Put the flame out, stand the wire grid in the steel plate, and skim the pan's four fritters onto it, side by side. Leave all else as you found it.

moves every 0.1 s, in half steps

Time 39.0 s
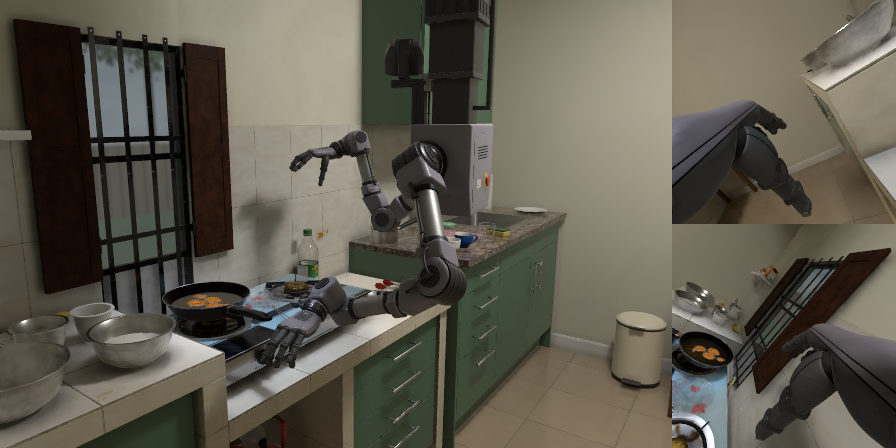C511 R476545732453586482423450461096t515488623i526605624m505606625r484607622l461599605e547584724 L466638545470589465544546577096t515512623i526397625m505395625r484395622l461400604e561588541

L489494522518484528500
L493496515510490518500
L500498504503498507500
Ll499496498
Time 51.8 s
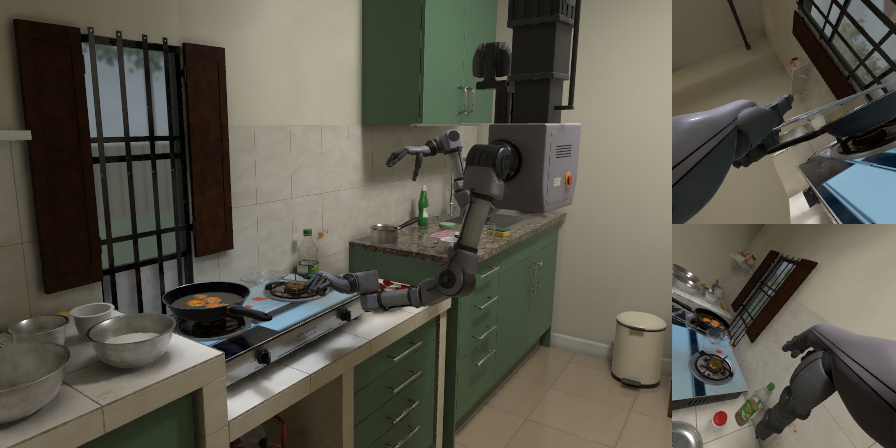C511 R567545770450586495415450483096t515488623i526605624m505606625r484607622l461599605e634584744 L477625631427554458540584537000t564404580i522452561m505454556r488454557l471453573e585609611

L498390499477502495500i500499498r500499498l500501499
L497388501476500485500m500499497l500501499
L493392503478500482500i500499498r500499498l500501499
L495432504486500489500m500499497l500501499
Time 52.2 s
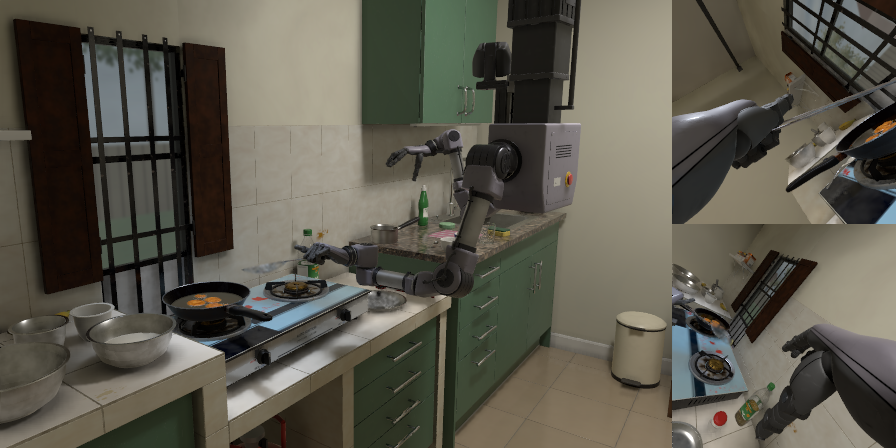C511 R567545770450586495415450483096t516488623i526605624m505606625r484607622l461599605e634584744 L476603631432553450549584523000t564404580i522453561m505455555r488455556l471454572e583607606

Li500499498r500499498l500501499
Li500499498r500499498l500501499
L500500500l500501499
L498492496500500500500i500499497r500499498l500501499
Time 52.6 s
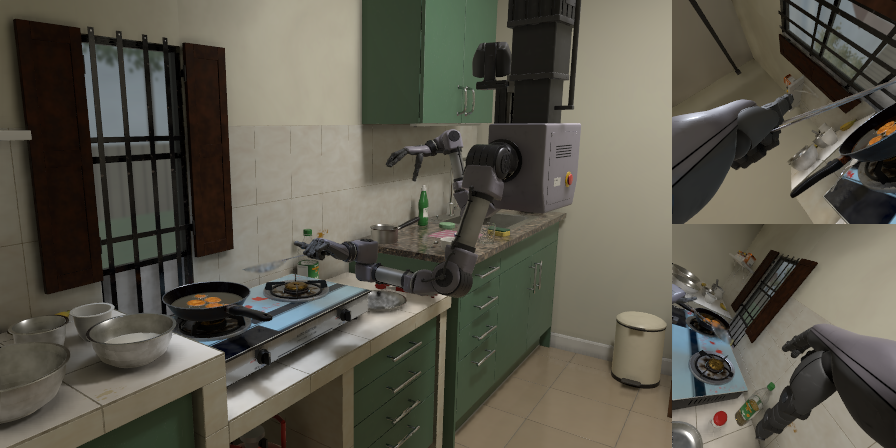C511 R567545770450586495415450483096t516488623i526605624m505606625r484607622l461599605e634584744 L477602631432553449550584521000t564404580i522453560m505455554r488455555l472456571e582607606

L494460480494496494500r500499498
L491424462489494487500r500499498l500501499
L482400452485492482500r500499498
L478398451482492480500r500499498l500500499
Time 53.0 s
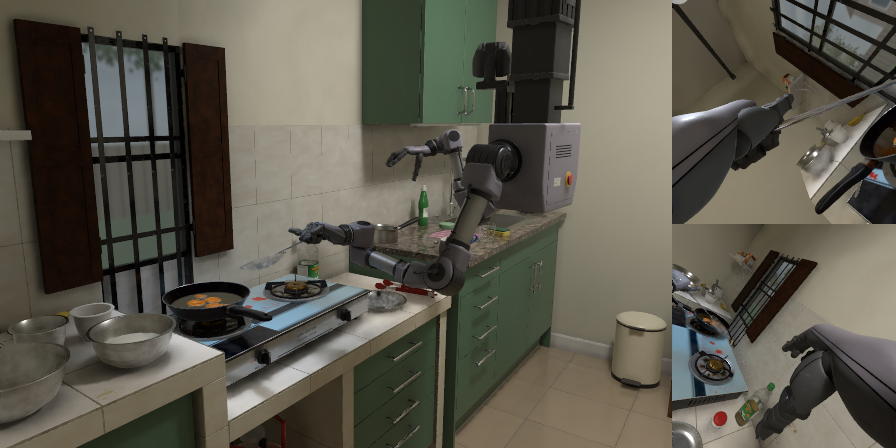C511 R567545770450586495415450483096t516488623i526605624m505606625r484607622l461599605e634584744 L474586622440555441558580516000t564404580i522454560m505455554r488456554l472456570e575603600

L474402454480490479500r500499498l500500499
L469406455481490477500r500499498
L459404456480490476500r500499498l500500499
L453408457479490473500r500499498
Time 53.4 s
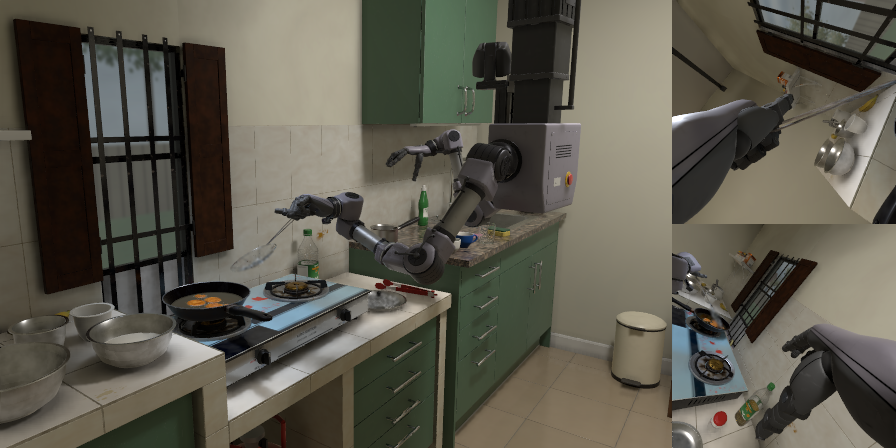C511 R567545770450586495415450483096t516488623i526605624m505606625r484607622l461599605e634584744 L467567612454554429570571508000t564404580i522454560m505455554r488456553l472456569e560592595

L445414459479492473500r500499498l500500499
L435420460477492472500r500499498l500500499
L426428460478490470500
L421440461480490471500r500499498l500500499
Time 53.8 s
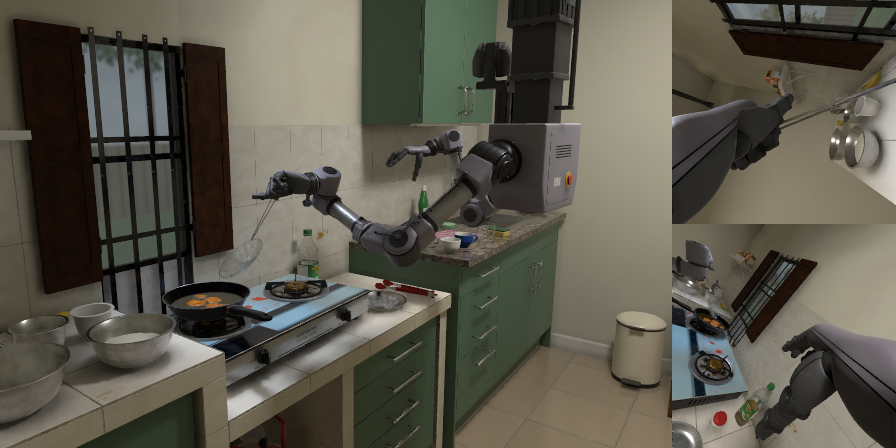C511 R567545770450586495415450483096t516488623i526605624m505606625r484607622l461599605e634584744 L454551603471550418584554504000t564404580i522454559m505455554r488457552l472456568e545581600

L416454465480492471500l500500499
L415472474480494471500r500499498l500500499
L425510496481498474500l500500499
L441544516485500479500r500499498l500500499
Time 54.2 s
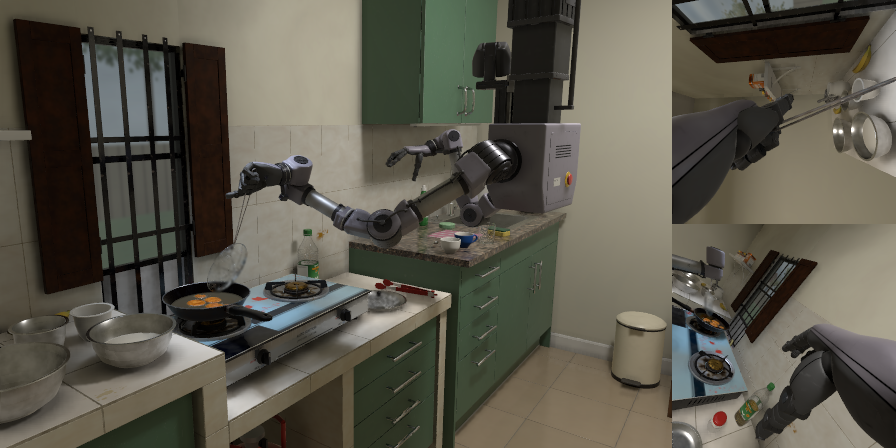C511 R567545770450586495415450483096t516488623i526605624m505606625r484607622l461599605e634584744 L439547599485543411593537501000t564404579i522454559m505455554r488457552l472456566e535572614

L467566520489502487500l500500499
L488568512l500500499
L510564495503502507500r500499498l500500499
L529558483511502516500i500499497l500500499
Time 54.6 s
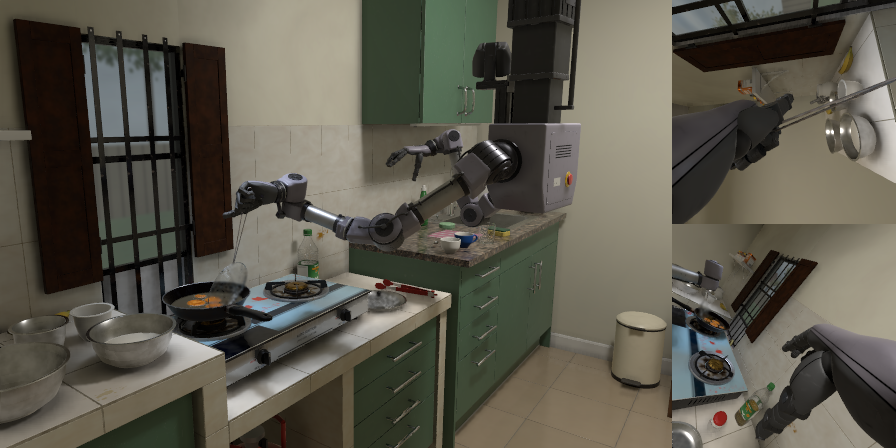C511 R567545770450586495415450483096t516488623i526605624m505606625r484607622l461599605e634584744 L438560600484541410593536500000t564404579i522454559m505455554r488457551l472456565e537575617

L547554470518502525500l500500499
L557556464520500529500r500499498l500500499
L554560465521500531500l500500499
L549566469522498532500l500500499
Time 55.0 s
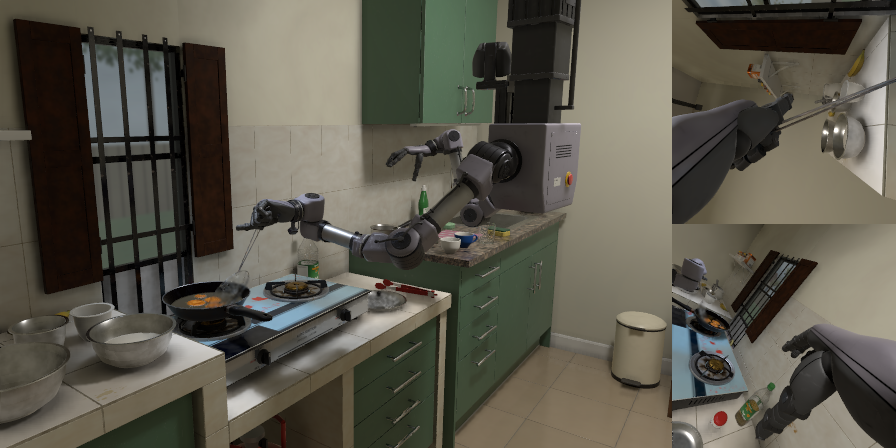C511 R567545770450586495415450483096t516488623i526605624m505606625r484607622l461599605e634584744 L448573593474549417584554506000t564404579i522454559m505455554r488457551l472456564e547582597

L543574472524498533500r500499498l500500499
L535580477522498532500l500500499
L528584482521498534500l500500499
L520590486521500534500l500500499
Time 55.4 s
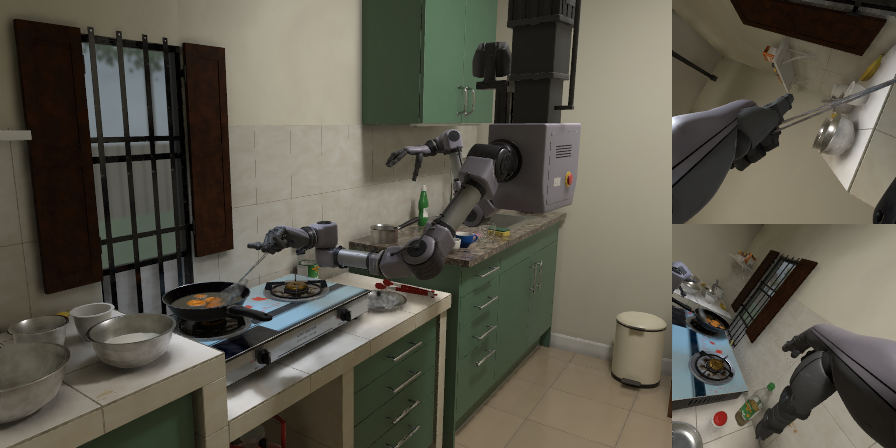C511 R567545770450586495415450483096t516488623i526605624m505606625r484607622l461599605e634584744 L455590589462554425569571516000t564404579i522454559m505455554r488457551l472456563e557586586

L510592495522500532500l500500499
L500596500522500532500l500500499
L483598508524498533500l500500499
L470594515522500532500l500500499
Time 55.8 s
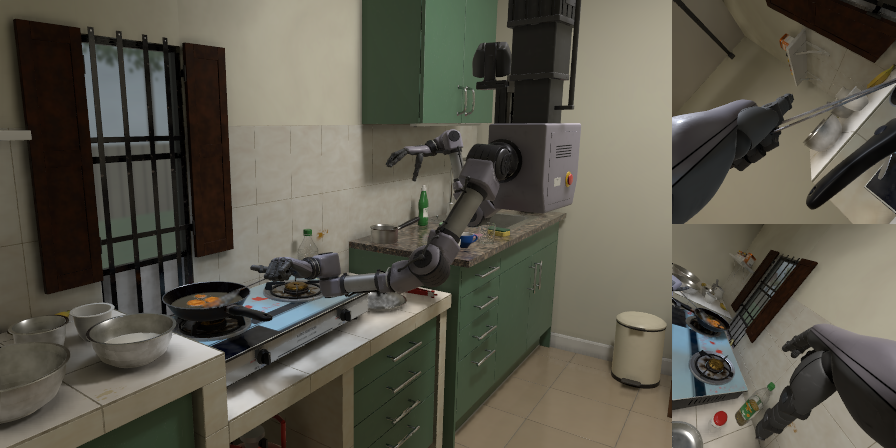C511 R567545770450586495415450483096t516488623i526605624m505606625r484607622l461599605e634584744 L453610590450555433551581528000t564404579i522454559m505455554r488457551l472456561e563593591

L464574520518500525500l500500499
L464550520512500519500l500500499
L468532518511500513500l500500499
L476528513511502513500l500500499
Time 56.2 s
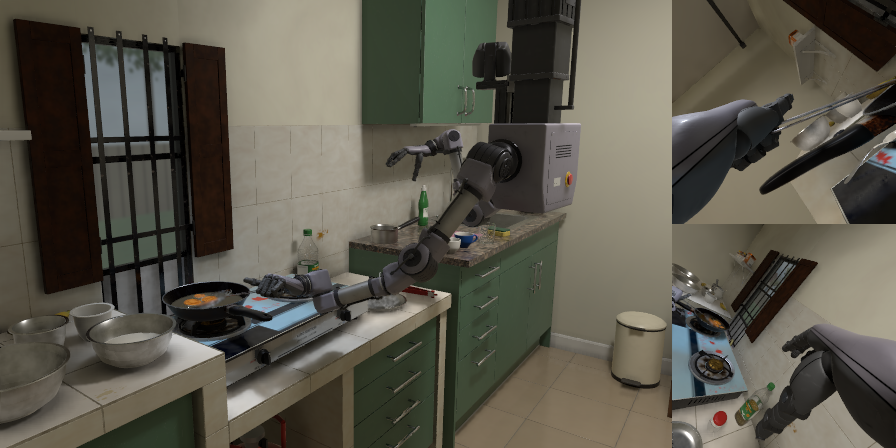C511 R567545770450586495415450483096t516488623i526605624m505606625r484607622l461599605e634584744 L446620594444554437541584535000t564404579i522454559m505455554r488457551l472456560e558594606

L486526508514502520500l500500499
L497520501517500527500l500500499
L513486489518500528500l500500499
L527454483518500525500i500498497l500500499
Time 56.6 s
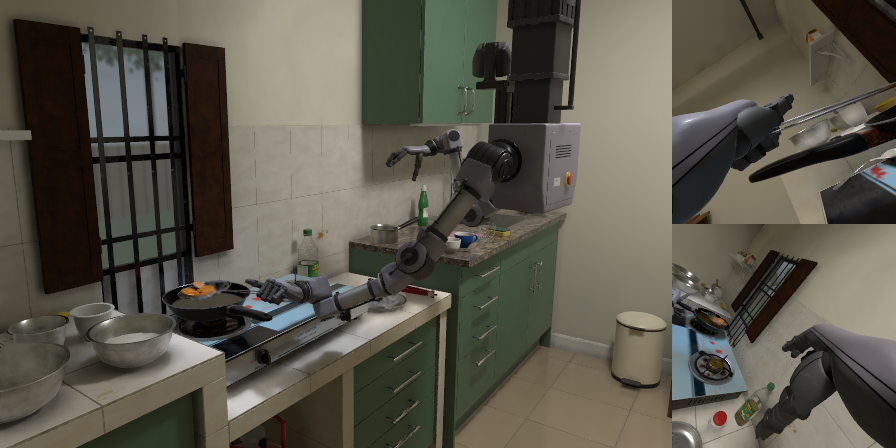C511 R567545770450586495415450483096t516488623i526605624m505606625r484607622l461599605e634584744 L445623594436550442529586542000t564404580i522455559m505455554r488457551l472456559e556594609

L523458486513500517500l500500499
Ll500500499
L499496502l500500499
Ll500500499
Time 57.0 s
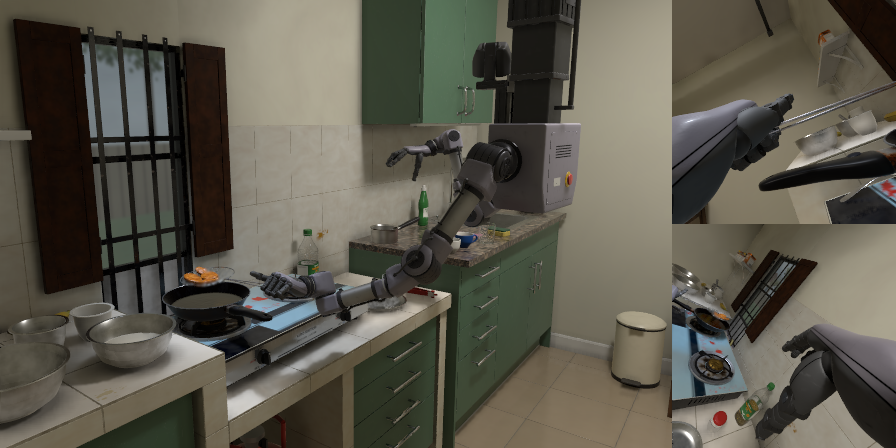C511 R567545770450586495415450483096t516488623i526605624m505606625r484607622l461599605e634584744 L448617593432549445523585547000t564404580i522455559m505455554r488457551l472456558e560595603

Ll500500499
hold
Ll500500499
hold
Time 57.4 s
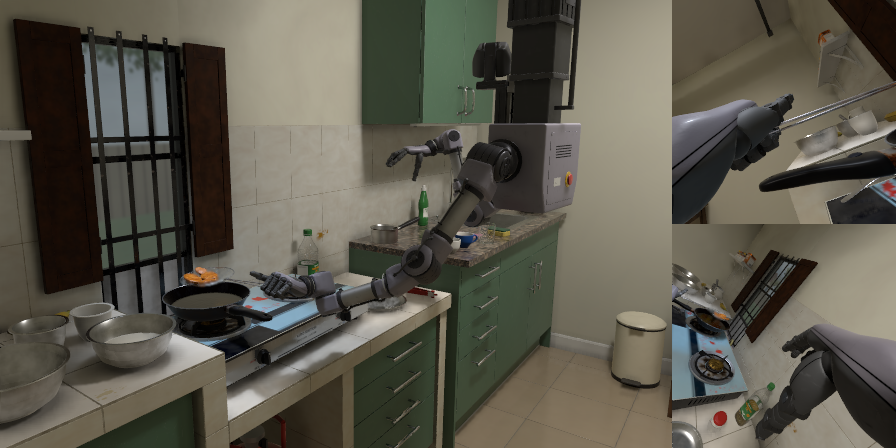C511 R567545770450586495415450483096t516488623i526605624m505606625r484607622l461599605e634584744 L448617592432549445523585547000t564404580i522455559m505455554r488457551l472456556e560595603

Ll500500499
hold
Ll500500499
hold
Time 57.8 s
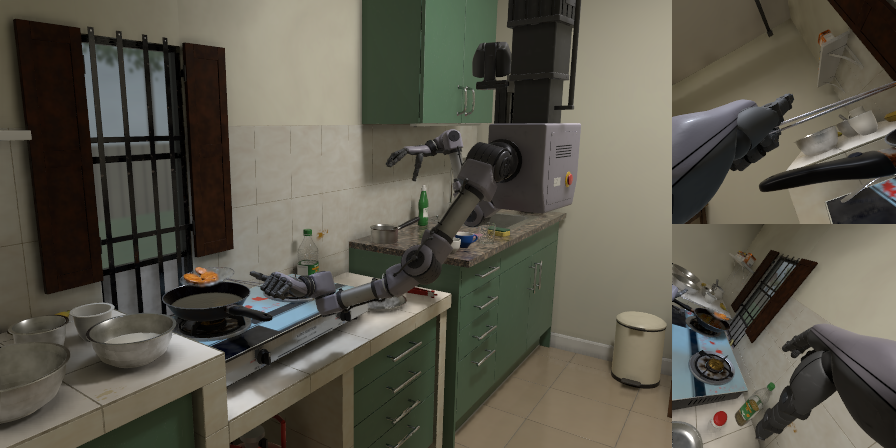C511 R567545770450586495415450483096t516488623i526605624m505606625r484607622l461599605e634584744 L448617592432549445523585547000t564404580i522455559m505455554r488457551l472456555e560595603

Ll500500499
hold
Ll500500499
hold
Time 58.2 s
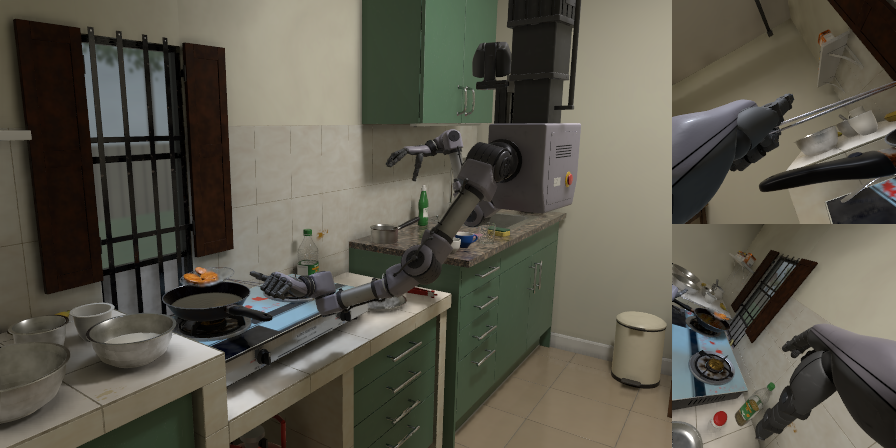C511 R567545770450586495415450483096t516488623i526605624m505606625r484607622l461599605e634584744 L448617592432549445523585547000t564404580i522455559m505456554r488457551l472456554e560595603

hold
Ll500500499
B498494500
Lr500499498 B494484500
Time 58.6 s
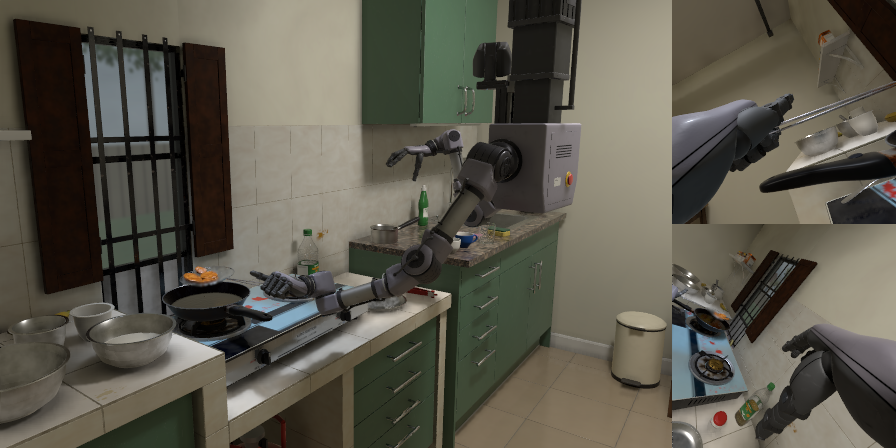C511 R567545770450586495415450483096t516488623i526605624m505606625r484607622l461599605e635584744 L448617592432548444523585547000t564404580i522455559m505456554r488457551l471456554e560595604

Ll500500499 B489471500
B484460500
B480451500
Ll500500499 B478445500
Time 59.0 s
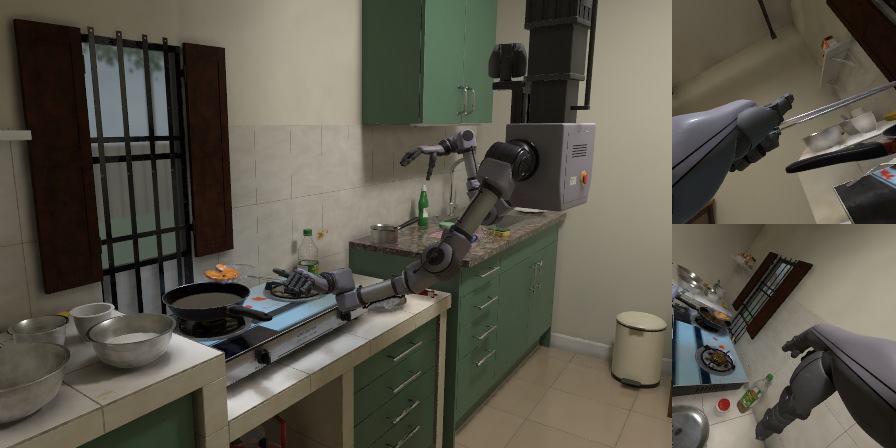C511 R585545778450586495415450483096t516488623i526605624m505606625r484607622l461599605e650584751 L466617601433549444523585547000t564404580i522455559m505456553r488457550l471456553e575595610

B476440500
B475437500
B476439499
Ll500500499 B476441499
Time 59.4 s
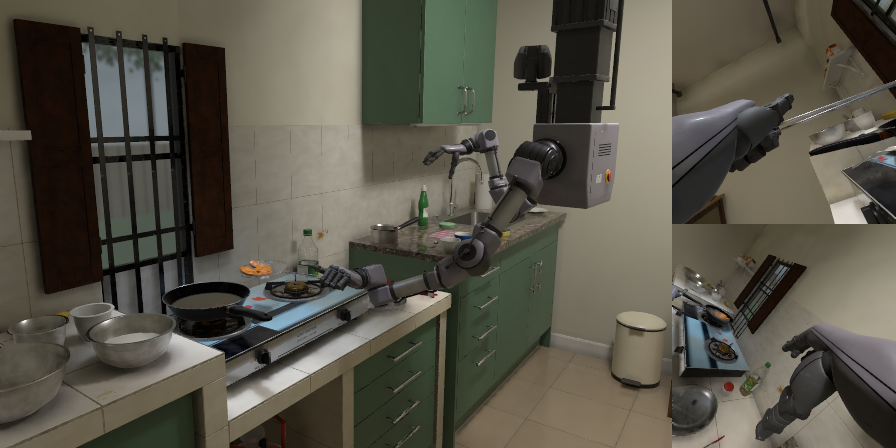C511 R611545790450586495415450483096t516488623i526605624m505606625r484607622l461599605e674584763 L491617613432549445523585547000t564404580i522455559m505456553r488457550l471456552e600595622

Lr500499498 B478446500
B482454500
B486464500
B490476500
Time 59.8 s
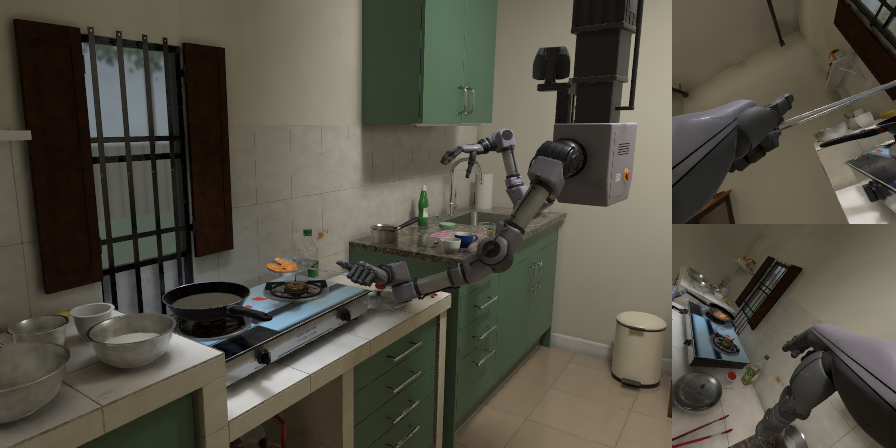C511 R629545799450586495415450483096t516488623i526605624m505606625r484607622l461599605e694584772 L509618622432549445523585547000t564404579i522455559m505456553r488457550l471456552e619595631

B495488500
hold
hold
hold
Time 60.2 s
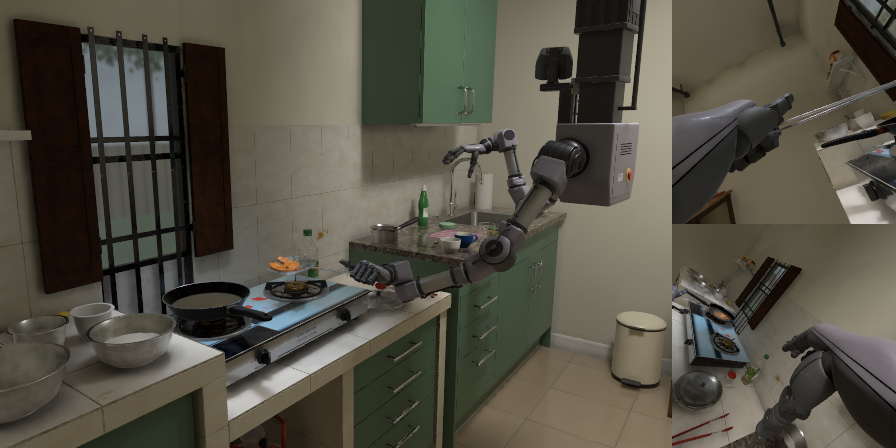C511 R630545799450586495415450483096t516488623i526605624m505606625r484607622l461599605e697584773 L510617622432548445523585547000t564404579i522455559m505456553r488457550l471456552e622595633

hold
hold
hold
hold
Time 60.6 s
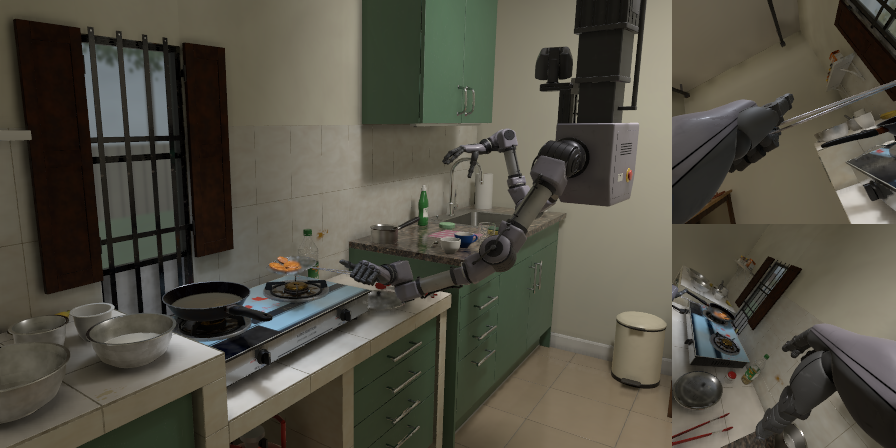C511 R630545799450586495415450483096t516488623i526605624m505606625r484607622l461599605e697584773 L510617622432549445523585547000t564404579i522455559m505456553r488457550l471456552e622595633

hold
hold
hold
hold
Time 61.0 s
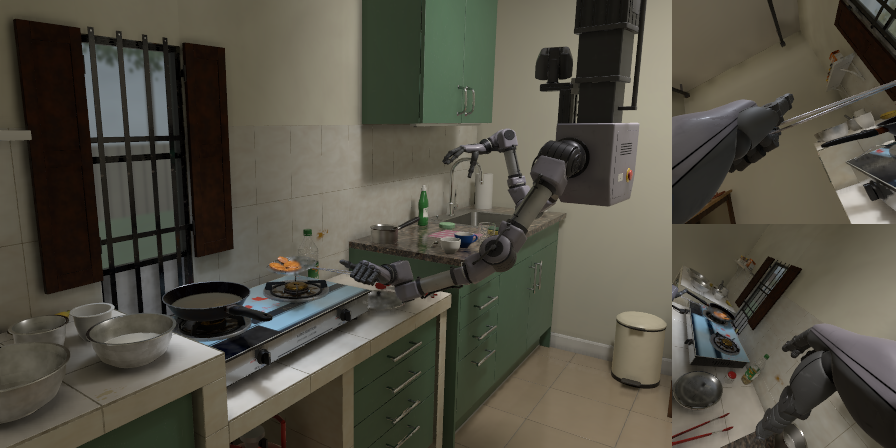C511 R630545799450586495415450483096t516488623i526605624m505606625r484607622l461599605e697584773 L510617622432549445523585547000t564404580i522455559m505456553r488457550l471456552e622595633

hold
hold
hold
hold
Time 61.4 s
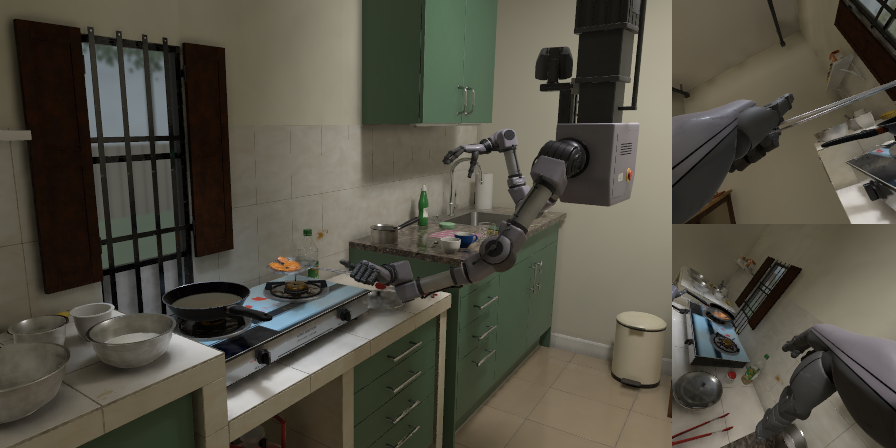C511 R630545799450586495415450483096t516488623i526605624m505606625r484607622l461599605e697584773 L510617622432549445523585547000t564404579i522455559m505456553r488457550l471456552e622595633

hold
hold
hold
hold
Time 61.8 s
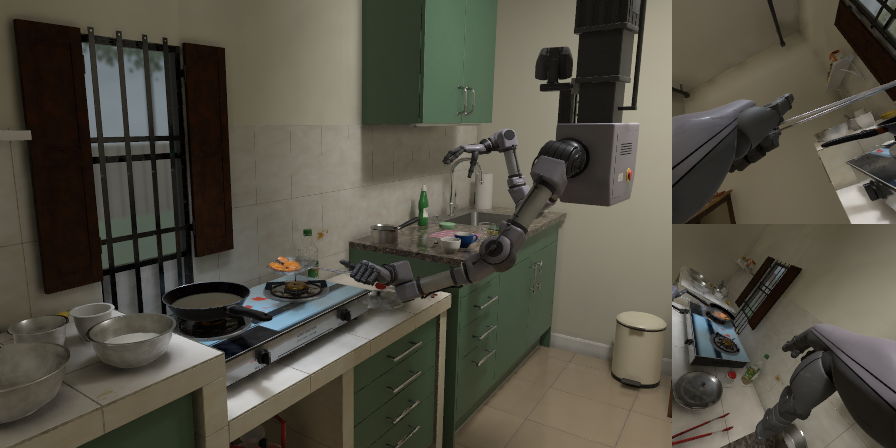C511 R630545799450586495415450483096t516488623i526605624m505606625r484607622l461599605e697584773 L510617622432549445523585547000t564404580i522455559m505456553r488457550l471456552e622595633

hold
hold
hold
hold
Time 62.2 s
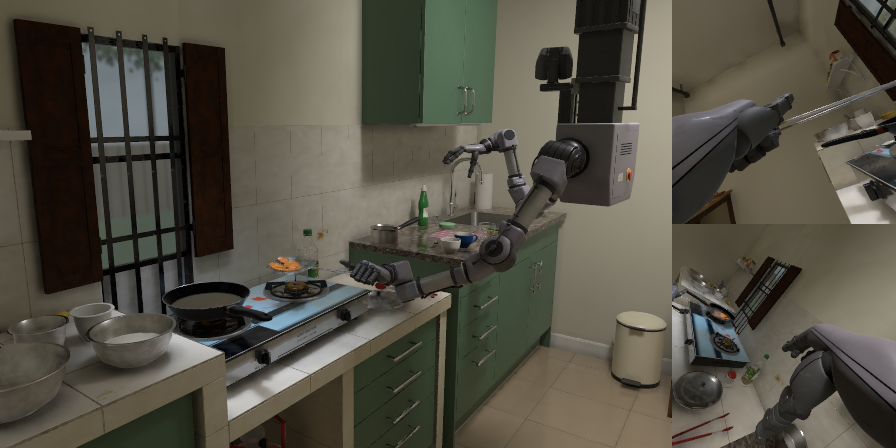C511 R630545799450586495415450483096t516488623i526605624m505606625r484607622l461599605e697584773 L510617622432549445523585547000t564404580i522455559m505456553r488457550l471456552e622595633

hold
hold
hold
hold
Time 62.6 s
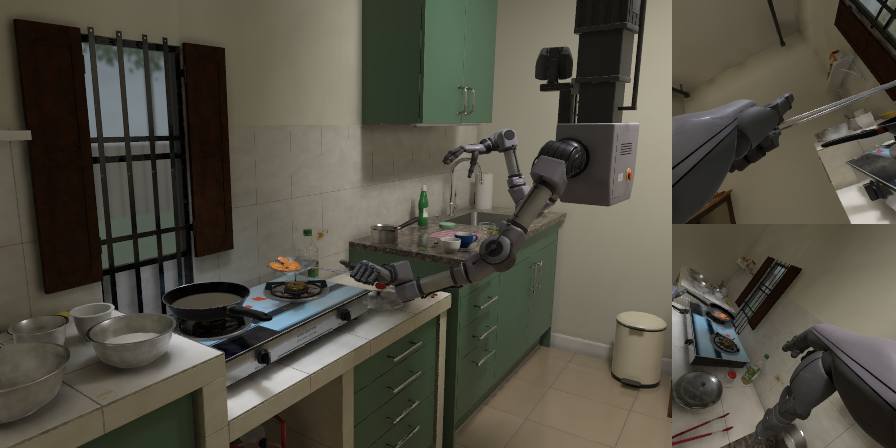C511 R630545799450586495415450483096t516488623i526605624m505606625r484607622l461599605e697584773 L510617622432549445523585547000t564404580i522455559m505456553r488457550l471456552e622595633

hold
hold
hold
hold
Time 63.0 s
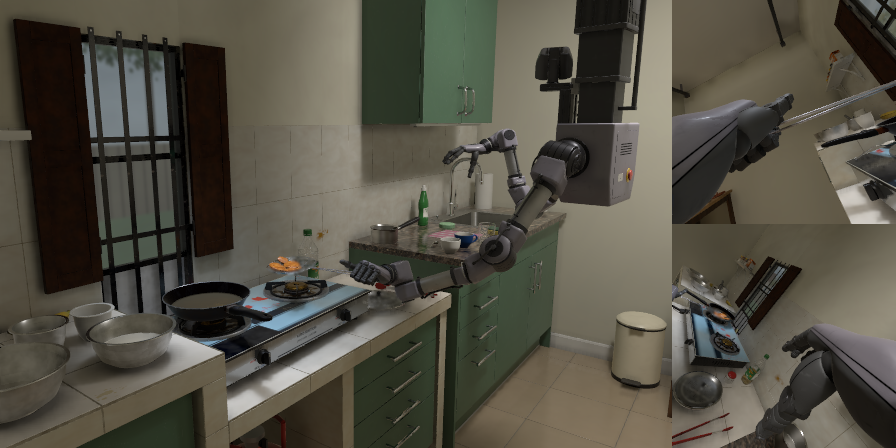C511 R630545799450586495415450483096t516488623i526605624m505606625r484607622l461599605e697584773 L510617622432549445523585547000t564404580i522455559m505456553r488457550l471456552e622595633

hold
L538500523501506503500
L575500546499510502500
L598506558499512502500
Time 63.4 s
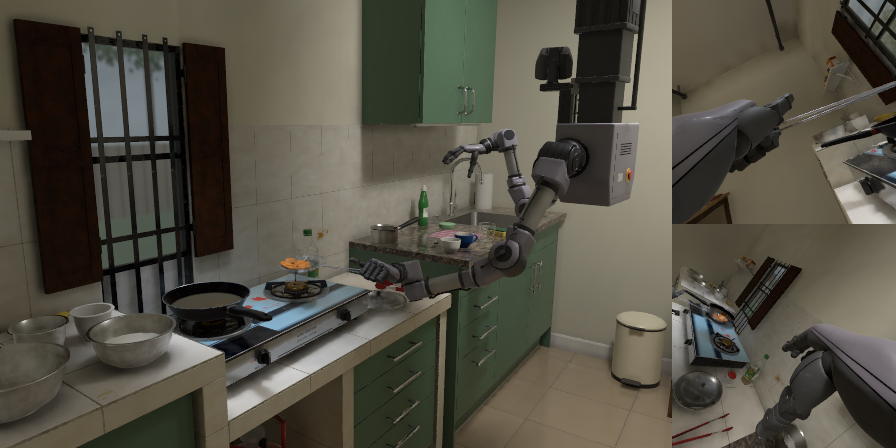C511 R630545799450586495415450483096t516488623i526605624m505606625r484607622l461599605e697584773 L520617628430548447525586544000t564404579i522455559m505456553r488457550l471456551e628598629

L594504557498514503500
L589502557498514503500
L591504558496512502500
L593510559496512500500
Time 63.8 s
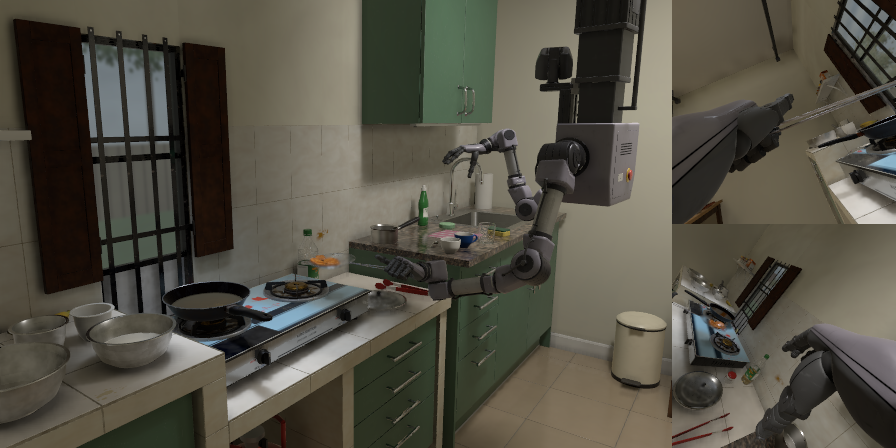C511 R630545799450586495415450483096t516488623i526605624m505606625r484607622l461599605e697584773 L539618640425546453529587539000t564404579i522455559m505456553r488457550l471456551e644603624

L589510561496512500500
L587512560496512500500
L588514563496512500500
L590516564495512501500
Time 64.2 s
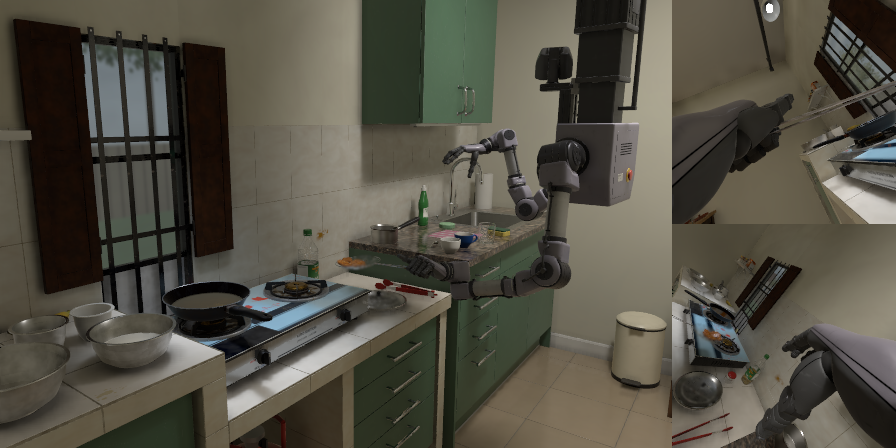C511 R630545799450586495415450483096t516488623i526605624m505606625r484607622l461599605e697584773 L558621653422545457533588533000t564404579i522455559m505456553r488457550l471456551e660608626

L585518564493510500500
L579522562492510498500
L571528557490508494500
L562538556486508492500
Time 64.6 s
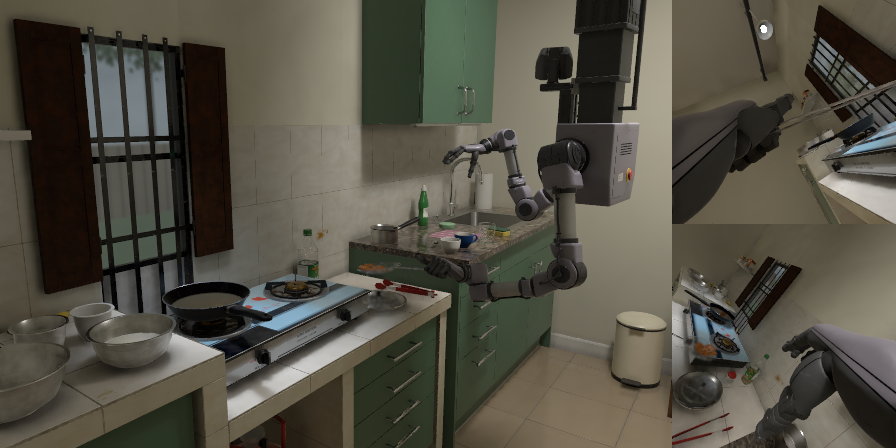C511 R630545799450586495415450483096t516488623i526605624m505606625r484607622l461599605e697584773 L573625665421544458538590523000t564404579i522455559m505456553r488457550l471456551e675610633

L557546556485508491500
L550552556483508490500
L543552552483506490500
L526534534488504493500
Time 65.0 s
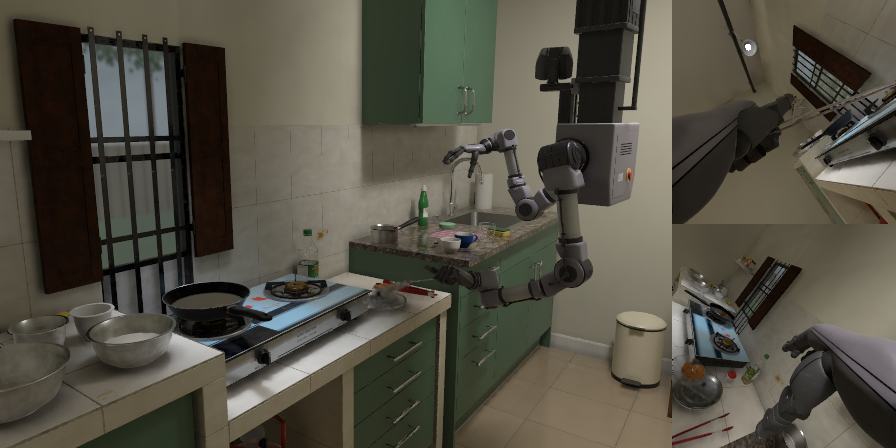C511 R630545799450586495415450483096t516488623i526605624m505606625r484607622l461599605e697584773 L584636676422544455545589509000t564404579i522455558m505456553r488457550l471456551e684611641

L510514515498502496500
Li500498497
hold
hold
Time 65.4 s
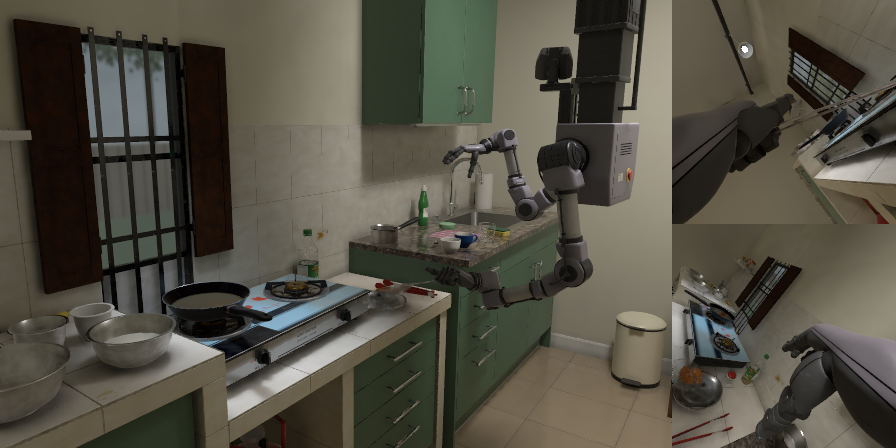C511 R630545799450586495415450483096t516488623i526605624m505606625r484607622l461599605e697584773 L584636676423545456547588508000t565404579i522455558m505456553r488457550l471456551e685611643

Lr500499498
L494496499503502499500
L461482490497510489500
L427466486489518479500
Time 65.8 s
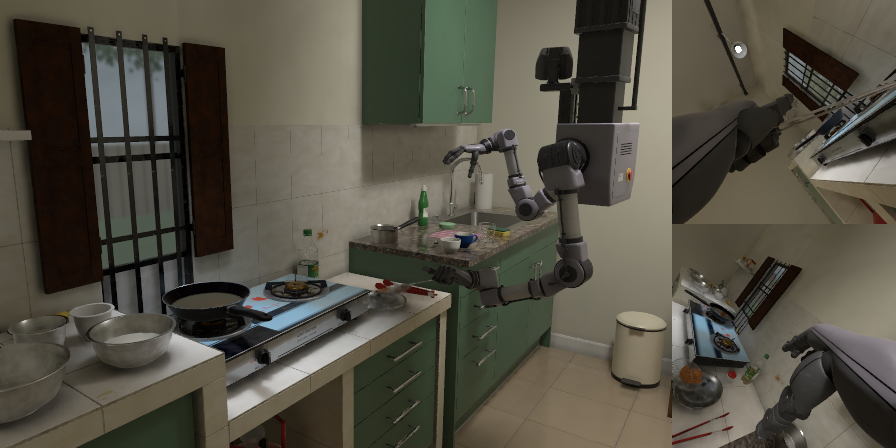C511 R630545799450586495415450483096t516488623i526605624m505606625r484607622l461599605e697584773 L579635676423548458552585504000t565404579i522455558m505456553r488457550l471456551e683611641

L408456489485522475500
L407450499483522473500
L415446516481520474500
L423440530478516475500
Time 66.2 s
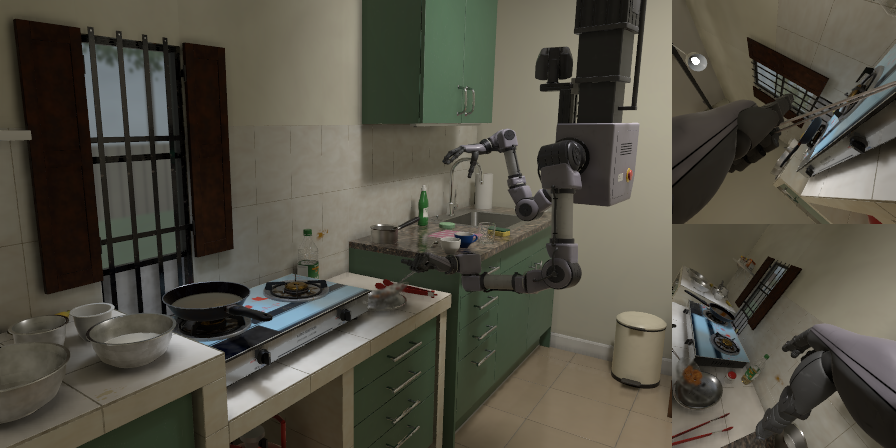C511 R630545799450586495415450483096t516488623i526605624m505606625r484607622l461599605e697584773 L561625676428557461566573484000t565404579i522455558m505456553r488457550l471456551e671611634

L434430547475510475500
L445422560471506475500l500500499
L452420571470502477500
L459426576470502477500
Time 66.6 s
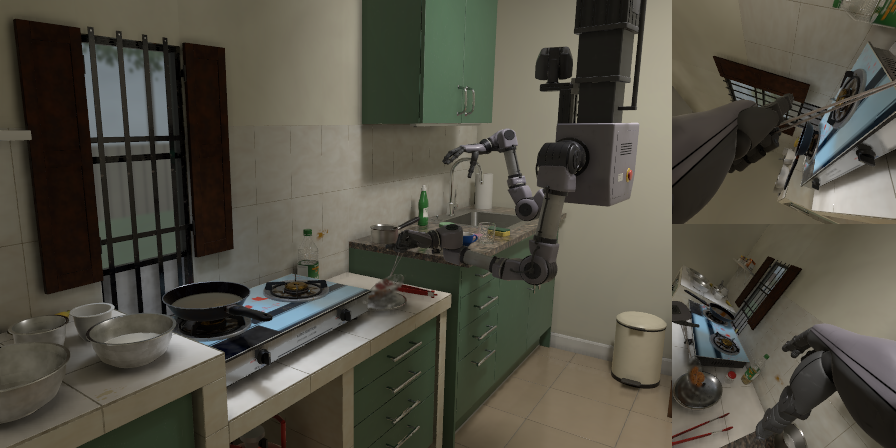C511 R630545799450586495415450483096t516488623i526605624m505606625r484607622l461599605e697584773 L550609689437559450577555467000t565404579i522455558m505456553r488457550l471456551e660612649

L461432579470500477500
L465442580471500478500r500499498
L480460563479500485500
L498478541489500491500
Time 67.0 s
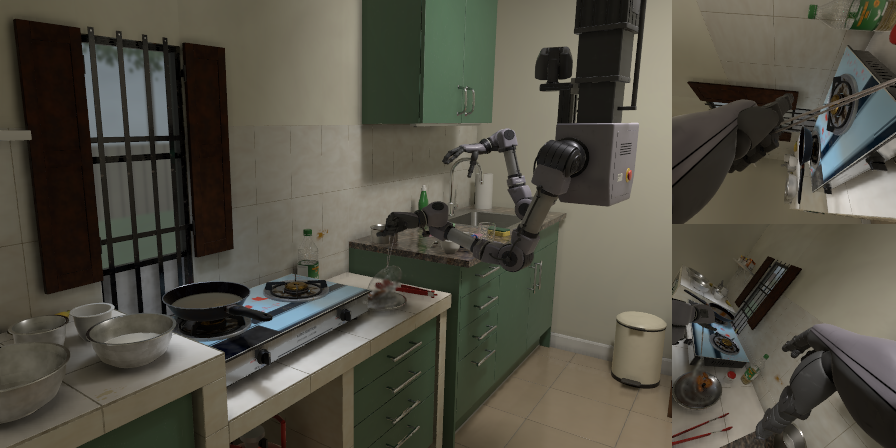C511 R630545799450586495415450483096t516488623i526605624m505606625r484607622l461599605e697584773 L544599702444557440583538459000t565404579i522455558m505456553r488457550l471456551e650607673

L520492521498498496500
L532498513501494498500
L536500503500492500500
L535500493500490500500
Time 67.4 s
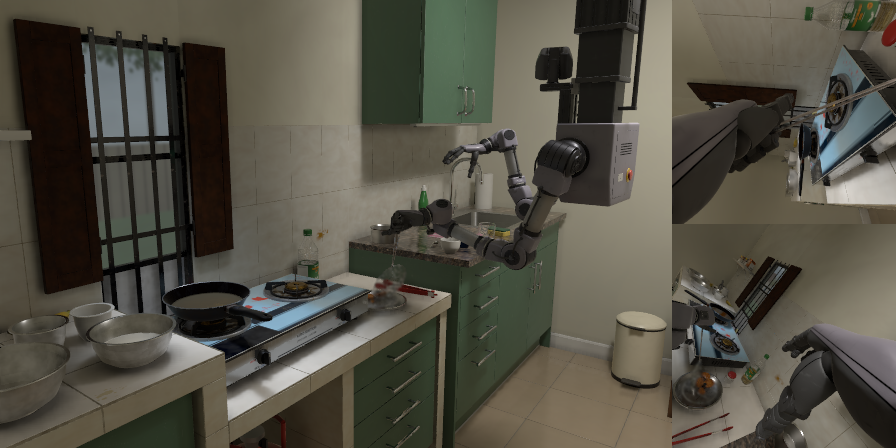C511 R630545799450586495415450483096t516488623i526605624m505606625r484607622l461599605e697584773 L550598705447556436585535461000t564404579i522455558m505456553r488457549l471456551e654607678

L532498463500490500500
L531496437501488498500
L528492435499492497500
L525486452
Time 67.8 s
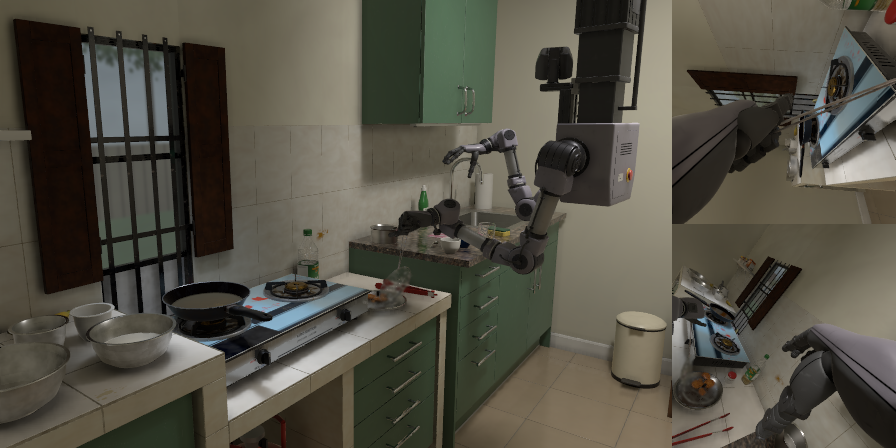C511 R630545799450586495415450483096t516488623i526605624m505606625r484607622l461599605e697584773 L556597694452556433588534466000t564404579i522455558m505456553r488457549l471456551e658609673

L521476466500498500500
L521466469503498502500
L538462453511498509500
L555462433518498516500
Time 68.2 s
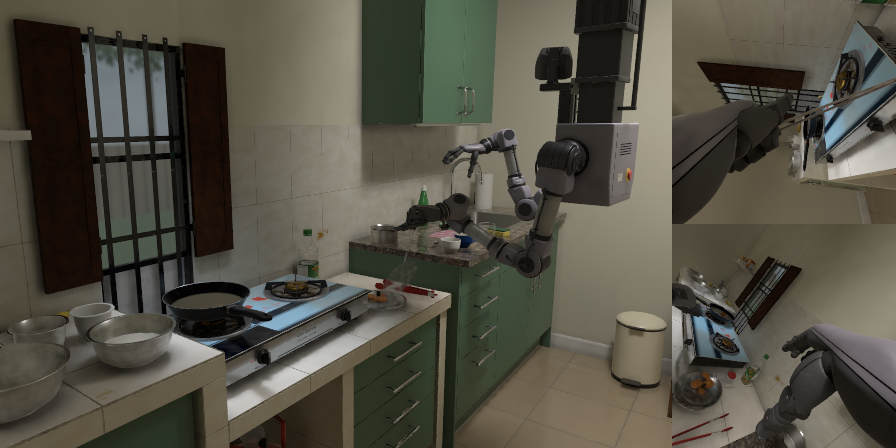C511 R630545799450586495415450483096t516488623i526605624m505606625r484607622l461599605e697584773 L562591686451557434587538468000t564404579i522455558m505456553r488457549l471456551e663611668

L557474425522498521500
L545484429524496522500
L530498432528494524500
L517508433528492524500
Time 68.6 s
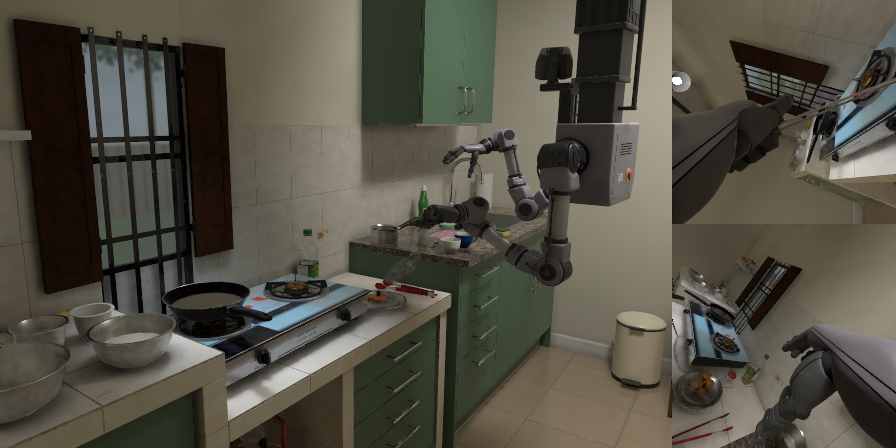C511 R630545799450586495415450483096t516488623i526605624m505606625r484607622l461599605e697584773 L571588672444560443581555478000t564404579i522455558m505456553r488457549l471456551e672613650

L504520432529492525500
L492530436532490524500
L479542443532488524500
L468548452532488524500
